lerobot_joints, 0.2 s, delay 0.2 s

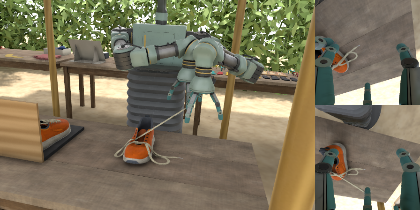R joints 81 -14 -80 94 128 -131 84, 349 168 194, 2 -2 -100, 37 93 -1, 142, tips 0 -82 146, 71 41 147, -70 41 147. L joints 72 38 -61 99 131 -139 18, 517 222 197, 2 -1 -100, 1 100 -1, 142, tips 0 82 147, 70 -40 147, -71 -41 146. Torso joints 391. Base. Camera 1448 172 535, -94 -11 -32, -13 99 5
{"right_j1.pos": 80.5, "right_j2.pos": -13.8, "right_j3.pos": -79.8, "right_j4.pos": 93.6, "right_j5.pos": 127.9, "right_j6.pos": -130.9, "right_j7.pos": 84.5, "right_grip.pos": 100, "right_thumb_x.pos": 0.0, "right_thumb_y.pos": -82.0, "right_thumb_z.pos": 146.3, "right_index_x.pos": 71.2, "right_index_y.pos": 40.8, "right_index_z.pos": 146.8, "right_middle_x.pos": -70.3, "right_middle_y.pos": 40.8, "right_middle_z.pos": 146.6, "left_j1.pos": 72.4, "left_j2.pos": 38.3, "left_j3.pos": -61.0, "left_j4.pos": 99.1, "left_j5.pos": 131.0, "left_j6.pos": -138.9, "left_j7.pos": 17.5, "left_grip.pos": 100, "left_thumb_x.pos": 0.0, "left_thumb_y.pos": 82.4, "left_thumb_z.pos": 147.0, "left_index_x.pos": 70.3, "left_index_y.pos": -40.0, "left_index_z.pos": 146.7, "left_middle_x.pos": -71.4, "left_middle_y.pos": -41.2, "left_middle_z.pos": 146.2, "t1.pos": 391.1, "forward.pos": 0.0, "left.pos": 0.0, "turn_left.pos": 0.0}

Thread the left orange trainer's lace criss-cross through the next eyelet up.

{"right_j1.pos": 69.2, "right_j2.pos": -15.7, "right_j3.pos": -81.1, "right_j4.pos": 89.9, "right_j5.pos": 115.1, "right_j6.pos": -130.7, "right_j7.pos": 77.8, "right_grip.pos": 100, "right_thumb_x.pos": 0.0, "right_thumb_y.pos": -82.8, "right_thumb_z.pos": 146.1, "right_index_x.pos": 71.1, "right_index_y.pos": 40.7, "right_index_z.pos": 146.8, "right_middle_x.pos": -86.3, "right_middle_y.pos": 50.8, "right_middle_z.pos": 136.6, "left_j1.pos": 61.3, "left_j2.pos": 40.2, "left_j3.pos": -56.5, "left_j4.pos": 100.1, "left_j5.pos": 120.6, "left_j6.pos": -135.3, "left_j7.pos": 11.8, "left_grip.pos": 100, "left_thumb_x.pos": 0.0, "left_thumb_y.pos": 82.6, "left_thumb_z.pos": 146.7, "left_index_x.pos": 90.3, "left_index_y.pos": -48.0, "left_index_z.pos": 135.7, "left_middle_x.pos": -71.4, "left_middle_y.pos": -41.3, "left_middle_z.pos": 146.2, "t1.pos": 391.7, "forward.pos": 0.0, "left.pos": 0.0, "turn_left.pos": 0.0}
